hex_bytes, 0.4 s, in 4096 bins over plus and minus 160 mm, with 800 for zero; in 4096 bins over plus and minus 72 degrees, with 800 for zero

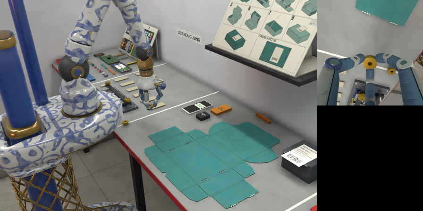R -91 714 1360, 1 100 1, -95 1 -32, 24, tips 0 -20 146, 18 10 146, -17 10 146. Base. Camera 808, -3 47 88, 100 7 0

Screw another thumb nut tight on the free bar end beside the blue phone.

7D67F87F47FA7FE75BEF3800800800800800800800800800800800800
